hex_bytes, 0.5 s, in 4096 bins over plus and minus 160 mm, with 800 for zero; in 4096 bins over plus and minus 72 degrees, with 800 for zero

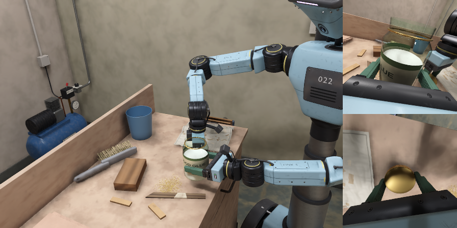R 72 687 961, 0 100 0, -5 0 -100, 75. L 48 605 807, -83 15 54, 55 0 84, 88. Camera 712, -3 45 89, 100 6 0

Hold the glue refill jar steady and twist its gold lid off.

8027F889D80080080067180080080080080080049F
